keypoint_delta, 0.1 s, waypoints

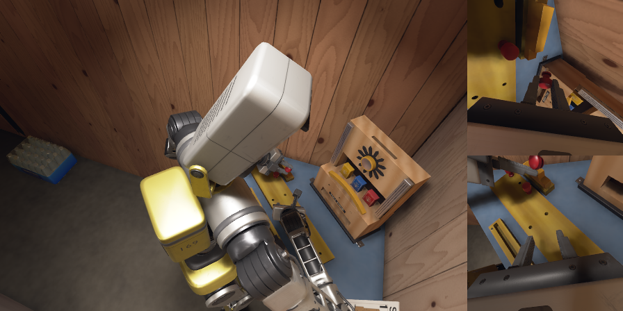R 195 957 486, 7 75 66, 99 0 -11, 44. L 219 931 646, 81 59 0, 56 -77 30, 24. Base. Camera 1018, -1 79 61, 100 1 0

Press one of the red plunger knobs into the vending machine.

R500500500500500500500500500 L517511477499497486528463509 B500500500
